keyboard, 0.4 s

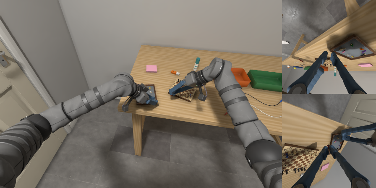R 168 541 547, -58 77 26, -80 -48 -36, 4. L 65 577 516, 55 76 33, -51 -1 86, 12. Camera 629, 0 71 70, 100 0 0

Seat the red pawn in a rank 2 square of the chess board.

R> d64 f7 w31 i5 e6 l13 L> w37 k3 e2 j6
